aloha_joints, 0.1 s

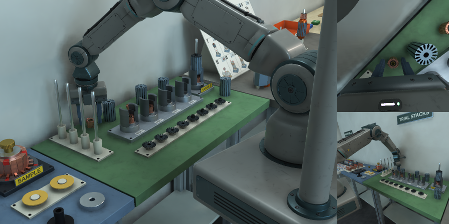R joints -6 62 16 70 -23 48 57, 696 158 802, 8 -4 -100, -46 -89 0, 45. Torso joints 521. Camera -407 765 1407, 69 -58 -43, -65 -76 -1
[-0.113, 1.080, 0.275, 1.217, -0.408, 0.836, 0.988, 0.41, 0.521]

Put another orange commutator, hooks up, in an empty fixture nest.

[-0.114, 1.084, 0.273, 1.216, -0.408, 0.830, 0.990, 0.41, 0.521]
